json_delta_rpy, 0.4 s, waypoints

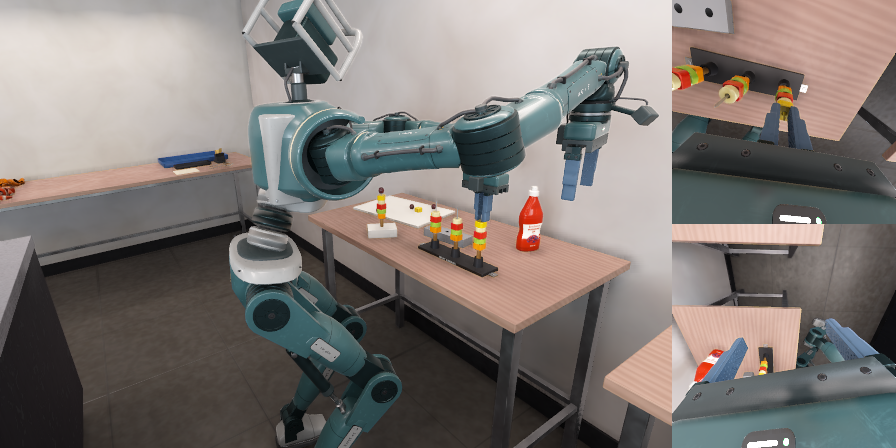R 468 -409 306, 0 0 -100, -87 -50 0, 110. L 475 -122 155, 0 0 -100, 26 -96 0, 13. Base. Camera -161 -979 518, 24 91 -34, 96 -28 -6

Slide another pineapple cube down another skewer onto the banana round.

{"right": {"position": {"x": -0.2, "y": 0.2, "z": 0.7}}, "left": {"position": {"x": -22.6, "y": -2.2, "z": 17.5}, "rotation": {"roll": 0.1, "pitch": -0.1, "yaw": 0.1}}, "base": {"forward": -0.1, "left": 0.1, "turn_left": 0.0}}
